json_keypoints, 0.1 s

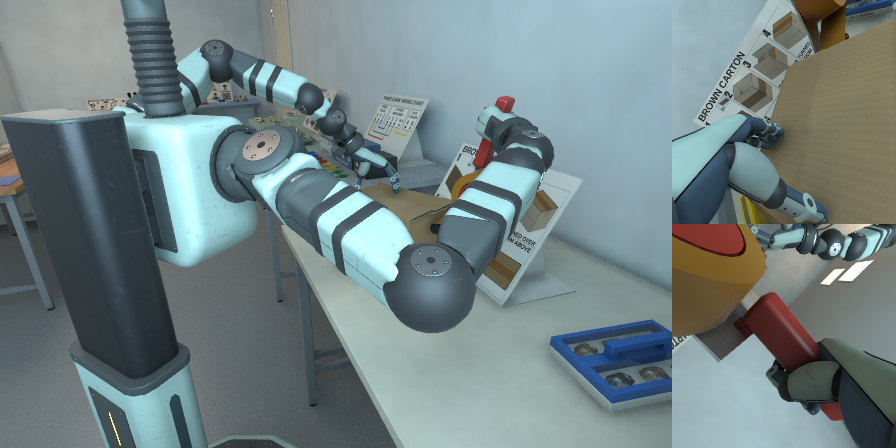R 446 -465 1158, 98 -19 0, 18 95 27, 0, tips 30 52 87, 16 27 67, 5 27 62, -8 26 63. L 479 -169 979, 2 -2 -100, -60 80 -2, 81, tips 12 11 103, 18 -89 104, 3 -90 105, -11 -90 102. Base. Camera -372 -603 1282, 77 51 -38, 53 -85 -5
{"right": {"points": [328.5, -442.0, 1157.3, 444.5, -474.1, 1155.1, 448.1, -455.2, 1160.5], "thumb": [29.8, 52.1, 86.8], "index": [16.2, 27.5, 67.2], "middle": [5.0, 27.0, 62.4], "ring": [-7.6, 26.0, 62.8]}, "left": {"points": [477.6, -166.6, 1098.9, 449.2, -128.5, 977.8, 509.7, -208.9, 980.1], "thumb": [12.2, 10.5, 102.9], "index": [17.9, -89.3, 103.9], "middle": [3.4, -90.4, 105.2], "ring": [-10.5, -90.2, 102.2]}, "base": [0.0, 0.0, 0.000]}

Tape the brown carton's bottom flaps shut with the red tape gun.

{"right": {"points": [334.8, -431.2, 1158.5, 451.4, -461.2, 1156.0, 454.7, -442.2, 1161.4], "thumb": [28.2, 54.2, 85.2], "index": [17.4, 36.5, 42.3], "middle": [4.0, 43.0, 53.4], "ring": [-7.9, 35.5, 37.6]}, "left": {"points": [478.6, -167.7, 1088.3, 447.2, -126.9, 968.8, 508.3, -206.8, 967.8], "thumb": [15.9, 9.8, 103.1], "index": [17.9, -88.9, 104.1], "middle": [2.7, -89.6, 106.4], "ring": [-10.6, -90.6, 102.2]}}
